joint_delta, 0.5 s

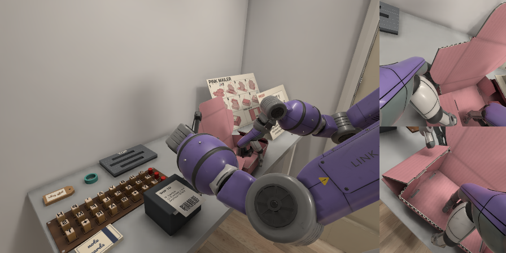R joints 50 14 -44 103 23 -94 36, 435 -10 29, -32 -1 -95, 92 23 -32, 32, tips 15 17 125, 15 83 126, 6 43 71, -10 40 63. L joints 56 32 -30 76 85 -65 31, 538 103 85, -34 -81 -48, -90 14 42, 71, tips 15 -4 124, 21 -90 125, 4 -90 125, -12 -90 122. Torso joints 460. Base. Camera 177 614 449, 62 -68 -39, -73 -68 1

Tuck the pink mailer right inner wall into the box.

R500498498488505496497501t500501500i500503500m500500500r500500500 L439515525567483574462498t500499500i500504500m500500500r500500500 B500500500
